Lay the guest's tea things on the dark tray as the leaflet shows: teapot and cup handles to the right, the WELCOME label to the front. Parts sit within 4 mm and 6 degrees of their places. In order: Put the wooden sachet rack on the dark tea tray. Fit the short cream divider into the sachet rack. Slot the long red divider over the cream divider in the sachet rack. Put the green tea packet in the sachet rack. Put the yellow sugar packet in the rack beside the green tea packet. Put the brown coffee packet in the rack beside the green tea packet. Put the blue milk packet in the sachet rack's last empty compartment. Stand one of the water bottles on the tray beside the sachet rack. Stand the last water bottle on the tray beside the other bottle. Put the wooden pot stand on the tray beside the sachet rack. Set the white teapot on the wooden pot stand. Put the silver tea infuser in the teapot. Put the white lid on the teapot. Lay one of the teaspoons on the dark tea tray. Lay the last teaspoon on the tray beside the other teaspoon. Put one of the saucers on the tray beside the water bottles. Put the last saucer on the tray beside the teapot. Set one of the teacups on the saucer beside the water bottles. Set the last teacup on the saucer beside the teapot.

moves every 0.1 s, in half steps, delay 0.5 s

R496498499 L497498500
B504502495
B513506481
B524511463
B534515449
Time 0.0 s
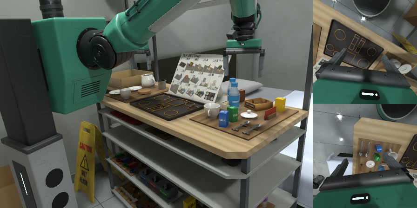C517 R578542459500600499417500556110e539460379 L475543555499600500417499556110e394504597

B540517442
R499498502 B542518439
B538516443
B531513453
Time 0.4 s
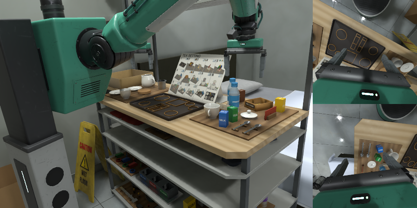C517 R578542456500600500419500559110e537460378 L480543556499600501420499559110e398504600

B521509469
B509504486
hold
hold
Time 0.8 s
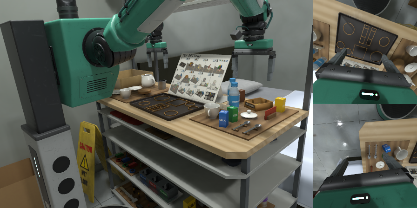C517 R581543445499600499431500572110e527460375 L502544561499600500431499573110e427504616

hold
hold
hold
hold
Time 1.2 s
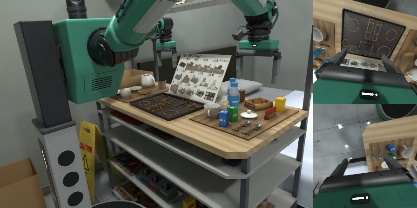C517 R581543439499600500437500578110e520460373 L512544560499600500437499578110e446504623

hold
hold
hold
E502501
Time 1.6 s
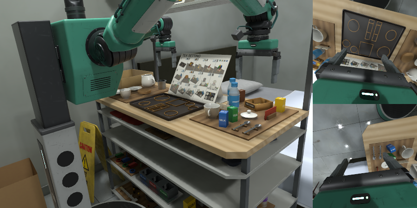C517 R581543438499600499437500578110e520460373 L511543560499600500437499578110e446504623

E517508
E540519
E557528
E554527
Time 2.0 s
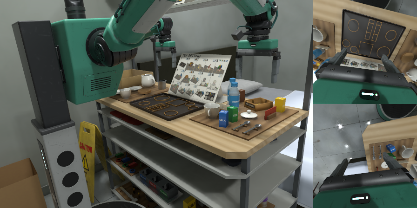C517 R581542438499600500437500578110e520460373 L511543560499600500437499578110e445504623

hold
hold
hold
hold
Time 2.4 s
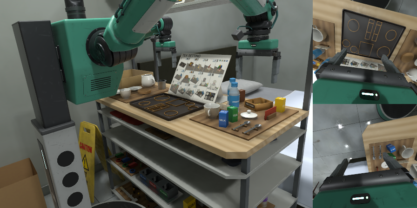C517 R581543438499600500437500578110e520460373 L511543560499600500437499578110e445504623

hold
hold
hold
hold
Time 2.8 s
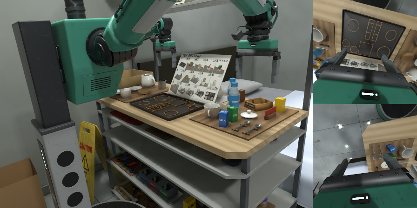C517 R581542438499600500437500578110e520460373 L511543560499600500437499578110e445504623

R496498499
R494498497500502500500
R496500496503504500500e503512494
R494502495504506501500e501520490
R493504493503506503500e501522487
R491504492504508501500e500524486
R491506492506508503500e497526483
R490508493506508503500e500534483
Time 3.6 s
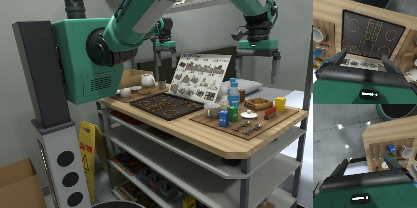C517 R581543438499600500438500578110e520460373 L511543560499600500437499578110e445504623

R490510496507510504500e501540482
R487510499507512504500e501542482
R487512502506512505500e504548482
R486514506507510507500e505552483
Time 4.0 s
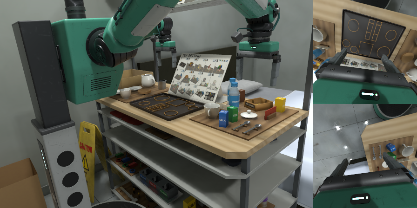C517 R580544436498600504442496581110e519464369 L511543560499600500437499578110e445504623

R485516510510508507500e505552486
R486516515510508507500e508552488
R486516520507508507500e514554494
R485516527507508507500e518556498
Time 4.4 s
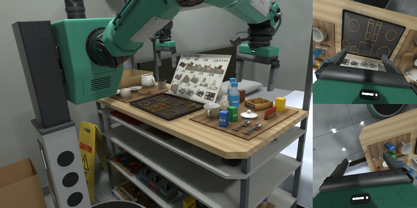C517 R578547436495599509449490585110e518471365 L511543560499600500437499578110e445504623

R485514533507506507500e520560499
R487510537507504507500e524554506
R486508541506502508500e530548515
R487506546504500507500e533550515
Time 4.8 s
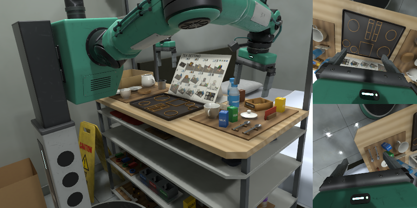C517 R576550438491598517456481588110e518481361 L511543560499600500437499578110e445504623

R487502548503500506500e534546519
R489498550503498503500e536532523
R486498550502498504500e539528526
R487492551499496501500
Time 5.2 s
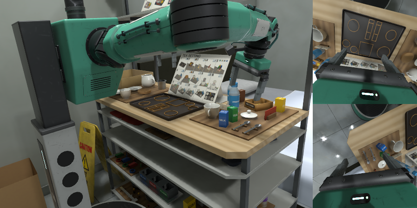C517 R573554446486597522461474588110e521493361 L511543560499600500437499578110e445504623

R487492548496492499500
R487492546496490496500e539514534
R488488541496490496500
R490486537494490495500
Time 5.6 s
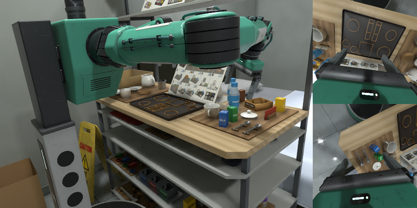C517 R571555456482595524461470587110e528502365 L511543560499600500437499578110e445504623

R491484536493490493500
R492482531491492492500
R494482527491492492500
R495480526490492490500
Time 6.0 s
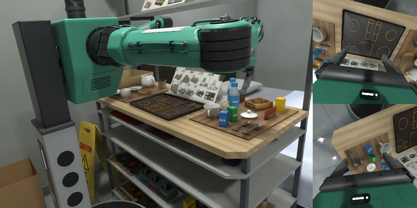C517 R569553467482596520456473586110e536506372 L511543560499600500437499578110e445504623

R496480521491494489500e526482530
R498480517493496490500
R497478511493496490500
R496482510491496492500
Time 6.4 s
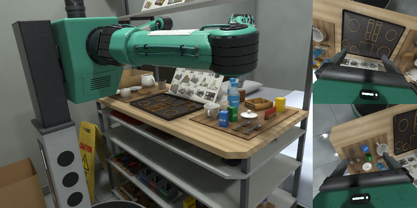C517 R568550474486598513449481584110e543509379 L511543560499600500437499578110e445504623

R499484510494498492500
R500486508496498493500
R497486506494498495500
R497488503496498496500
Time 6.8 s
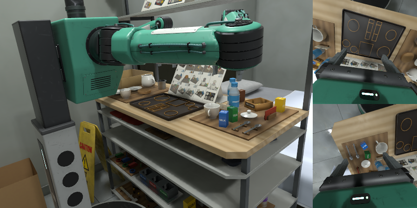C517 R568546478492600507444490582110e548507385 L511543560499600500437499578110e445504623

R497492503e490394496 Le503502500
R497494500500500497500
hold
hold
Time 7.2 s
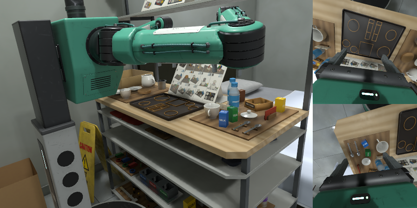C517 R568543480498600502442498581110e551507390 L511543560499600500437499578110e445504623

R498496496500502500500
hold
R500500503 L497500503
R515500517 L486504523500496500500
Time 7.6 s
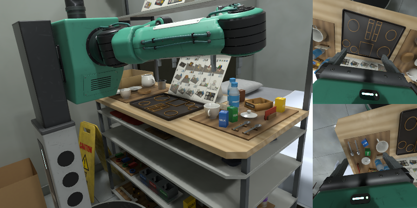C517 R568542481500600500441500581110e551500391 L511543560499600500437499578110e445504623

R533502534500502500500 L473510549500492500500
R551510551500506500500 L462518572500490500500
R564516561499508499500e534484571 L457524586500486500500
R570522563499512499500e533484575 L456530590500486500500
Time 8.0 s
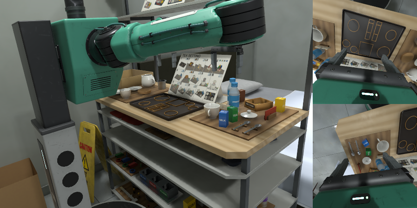C517 R569542480500600500442500581110e550493389 L511543560499600500437499578110e445504623

R571526565501516499500e532492580 L453534590500486500500
R571536562501518499500 L453536588500486500500
R570542560501518499500 L454536589500486500500
R565550559500516497500 L456540590501486499500
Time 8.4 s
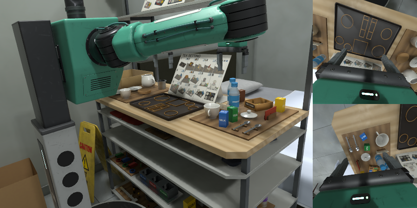C517 R578544489499600500444500583110e554492397 L505547572499600501432499574110e437506628

R564554558500516497500 L454542589501486499500
R562558556501516499500e517518587 L454544586500486500500
R561562555501514499500 L456546588500486500500
R558564552500512497500 L457548586500486500500
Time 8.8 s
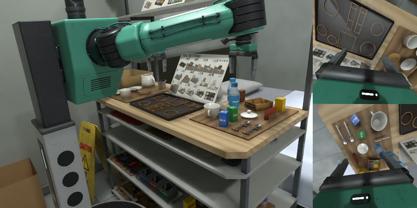C517 R594552503499600499454500589110e561490414 L496555591499600500425499566110e418510636

R558568549500510497500 L457550583500486500500
R554568545501506499500 L457550583503486500500
R545564540501504499500 L458552582503486500500
R530554526 L461552576500488500500
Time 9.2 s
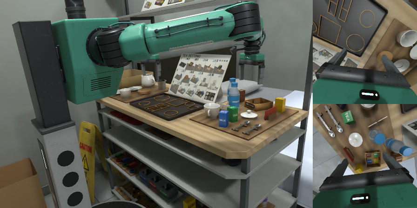C517 R608564516499600500465500594110e566494432 L486564611499600500418500557110e400514640

R519544515 L465550569500488500500
R509526505 L473542549501492499500
L482536530501494499500e493504499
L492522512
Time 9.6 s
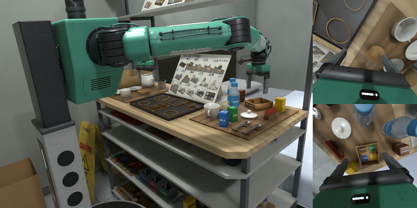C517 R621579527499600499471500596110e567503451 L477576630499600500412499548110e386518640

L497504503
hold
hold
hold
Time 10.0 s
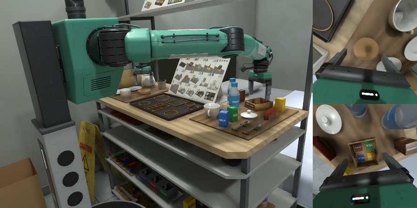C517 R625588530499600499472500596110e565510461 L471587643500600500409500542110e379521640

hold
hold
R496496496 L498496496
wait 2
R499498499
hold
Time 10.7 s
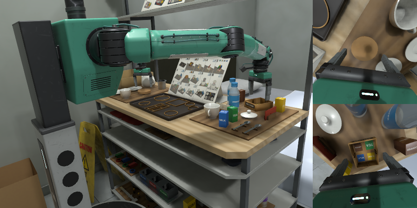C517 R625588530499600500472500596110e565510461 L470589644500600500409500541110e378520640

R499506499
R500522500e493512519
R500534500500498500500e492516523
R500536500
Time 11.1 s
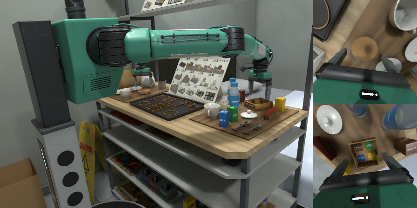C517 R624587530500600500472500596110e566510460 L470588644500600500409500541110e378520640

R499532499
R497526497
R497516497501500499500
hold
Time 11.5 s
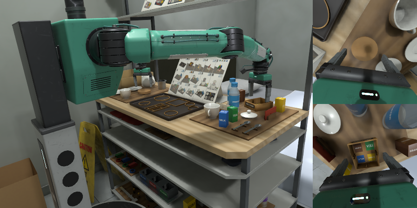C517 R625591530499600500472500596110e565511462 L470588644500600500409500541110e378520640

hold
R499498499500500500460
R499498499500500500460
R497498497500500500460
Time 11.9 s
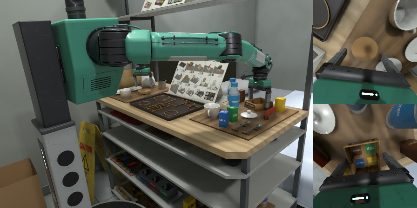C517 R625598530499600500471500596110e565515464 L470588644500600500409500541110e378521640

R497498497500500500490
R497496497500500500490
R499482499500500500490
R499464499
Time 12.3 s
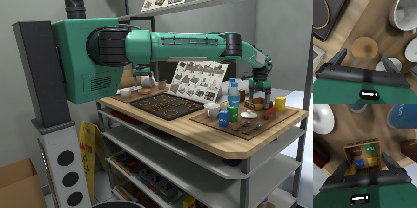C517 R625598530500600500471500596094e565515464 L470588644500600500409500541110e378520640

R497446497
R497430497
R493414499500498500500
R489402500e503448491 Le506504500
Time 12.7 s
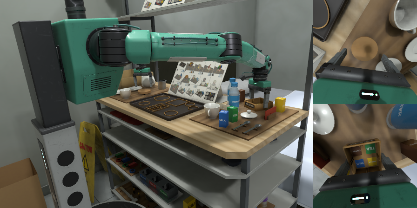C517 R625598530499600500471500596091e565515464 L470588644500600500409500541110e378521640

R476398502500496500500e501444487
R463402504e500448483
R446414507500494500500
R431426509500494500500
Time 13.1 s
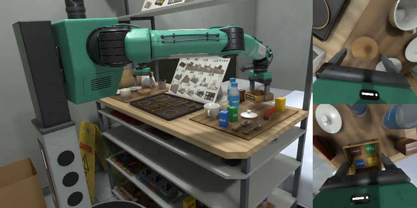C517 R625585530500600500471500596091e565510461 L470588644500600500409500541110e378520640

R418444514500494503500
R409462518500492503500
R402480525499492501500e497484494
R400492530500492500500e497486503
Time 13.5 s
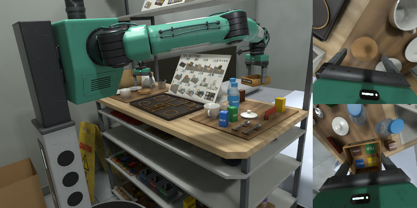C517 R619564531500600500468500595091e566498455 L470588644500600500409500541110e378521640

R401504535501492501500e498490517
R403514538500492503500
R406522541499494501500
R409528544500494500500
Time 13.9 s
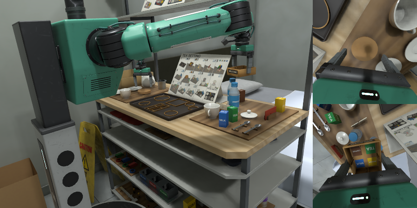C517 R600553535500600500463500593091e566491449 L470588644500600500409500541110e378521640

R415532546501492501500
R416536548501492501500e494514555
R418540549501494501500e492512558
R421542549500494500500e489518564
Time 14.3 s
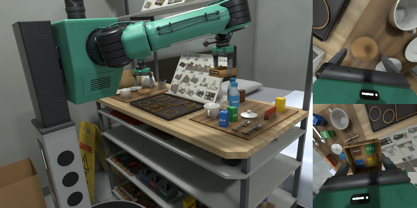C517 R579555543500600499457500590091e565488451 L470588644500600500409500541110e378521640

R425546547500494500500e486524570
R425550547500494500500e483524567
R426554546501492501500
R428554544503492500500
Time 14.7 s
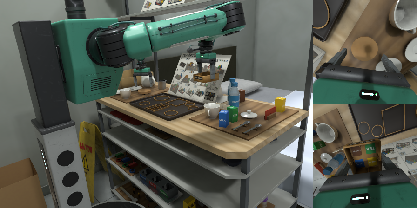C517 R560563554500600500453500588091e564490460 L470588644500600500409500541110e378521640

R432556540501494499500
R436558536500494500500
R444554530501492501500e476532552
R457550520501494501500
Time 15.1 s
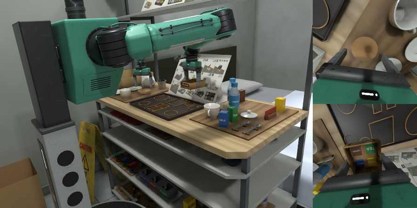C517 R544574565500600499449501586091e562494475 L470589644500600500409500541110e378521640

R476540511501496499500
R490530502
R496516499
hold
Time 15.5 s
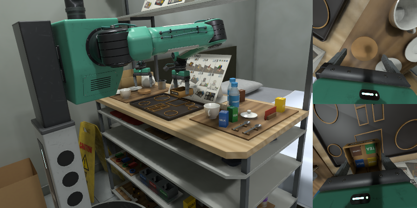C517 R529587574499600499444500583091e557502488 L470588644500600500409500541110e378521640

hold
hold
hold
hold
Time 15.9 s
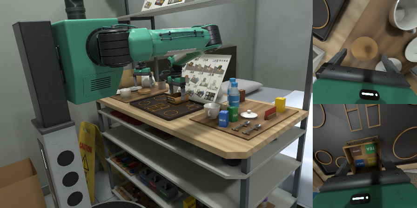C517 R524595576500600500442500581091e554507494 L470588644500600500409500541110e378521640

R503498497
hold
R501498496
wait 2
R497498497500498500500
R496500496
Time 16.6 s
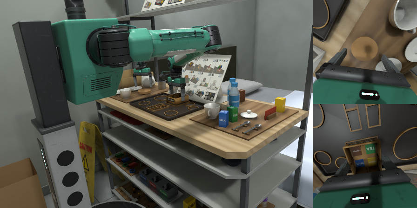C517 R524596576500600500442500581091e554508494 L470588644500600500409500541110e378521640

R498504496
R500508497501500501500
R500510497
R500508497
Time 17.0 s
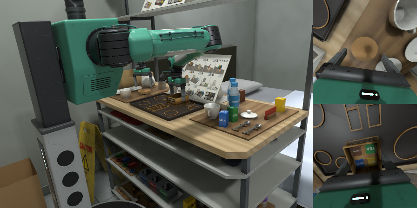C517 R525596576500600500442500581091e554508494 L470588644500600500409500541110e378521640

hold
R498500496500500500511
hold
hold
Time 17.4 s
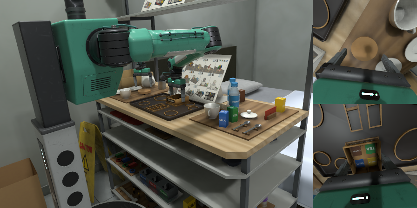C517 R524598576499600500441500581091e554509494 L470588644500600500409500541110e378521640

hold
R500494497
R499472499
R500452497500498500500
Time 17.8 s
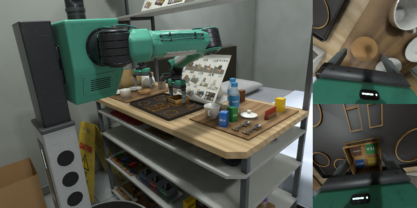C517 R524599576499600500441500581102e554510494 L470588644500600500409500541110e378521640

R505450491499488501500e505474494
R509460484497478503500e507478487
R519468474496470504500e509486481 Le506500500
R530474465495466506460e515492470
R537476458493464507460e516492466
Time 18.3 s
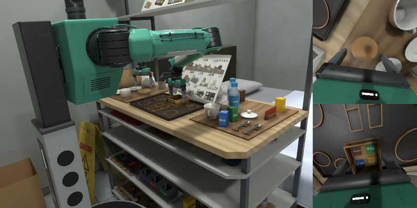C517 R524596576499600500441500581102e554509494 L470589644500600500409500541110e378521640

R540474452493464504460
R542472449493464504460
R544474448493464504460
R548476446492464503476
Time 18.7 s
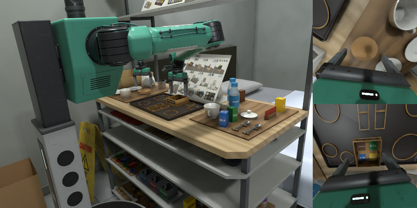C517 R527587573498600498430500571102e556503490 L470588644500600500409500541110e378521639

R549478445492464503500e512486461
R549480445493464502500e510482463
R549482445492464500500
R551484443492464500500
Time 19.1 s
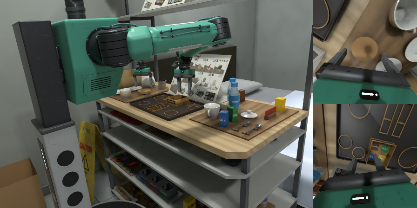C517 R536582564495600492413499549041e560501481 L470588644500600500409500541110e378521640

R551486443492464500500
R551486443492466500500
R551488446490466499500
R549492448491464497500e504488473
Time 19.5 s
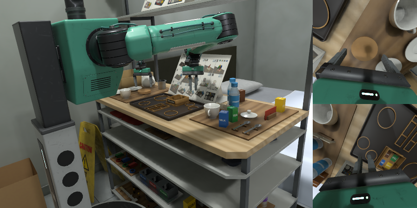C517 R546577552496599485403499523017e563498471 L470588644500600500409500541110e378521640

R548494449491464497500e503490470
R547494451491464497500e502490472
R544496454491464497500
R540498458493464496500
